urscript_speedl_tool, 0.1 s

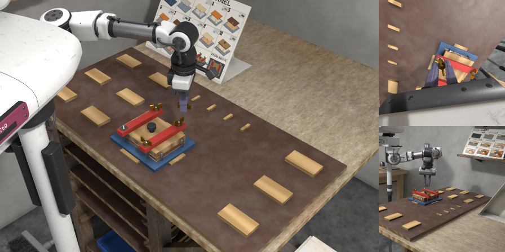R -13 799 1074, 0 100 0, -18 0 -98, 17. Base. Camera 1837, 0 63 77, 100 0 0

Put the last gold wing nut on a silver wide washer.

speedl(in_tool([-0.233, -0.021, 0.001, -0.01, -0.03, -2.11]), a=5)
rq_move(255)
set_base([0.000, 0.000, 0.00])
